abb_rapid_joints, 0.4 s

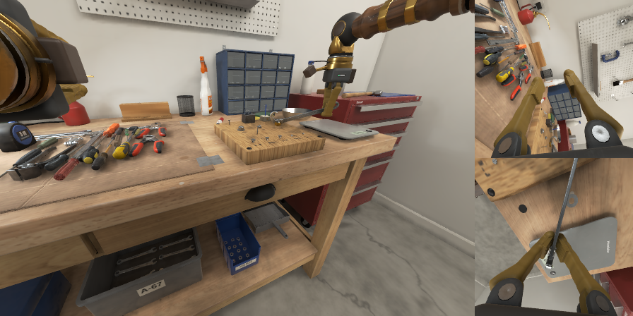R joints 107 56 65 61 104 84 -54, 537 -507 80, 0 0 -100, 83 -56 0, 0. L joints 115 13 50 134 14 111 44, 481 80 183, 100 5 0, 0 0 100, 36. Torso joints 381. Camera 173 -37 172, 82 -36 -44, -40 -92 1
T_ROB_R: MoveAbsJ [107.1,55.8,65.1,60.8,103.5,84.5,-53.5], vmax, fine, tool0;
T_ROB_R: g_MoveTo 0.0;
T_ROB_L: MoveAbsJ [114.8,12.6,50.5,133.6,13.5,110.8,43.6], vmax, fine, tool0;
T_ROB_L: g_MoveTo 36.0;
Set_torso [380.6];

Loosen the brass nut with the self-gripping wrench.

T_ROB_R: MoveAbsJ [109.7,60.5,63.8,72.3,103.9,84.8,-31.0], vmax, fine, tool0;
